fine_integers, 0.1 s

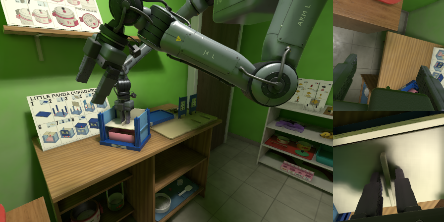R 460 -333 124, 0 -1 -100, -89 46 0, 22. L 524 127 410, 49 -11 -86, 47 -80 37, 94. Base. Camera 424 587 500, -20 -92 -33, -98 21 2
45972,-33266,12387,16254,-26842,59,2223,52357,12742,40965,26736,8428,6608,9400,0,0,0

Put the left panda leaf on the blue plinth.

45976,-33267,13392,16245,-26855,79,2223,52360,12745,40971,26738,8427,6611,9400,3,2,-1
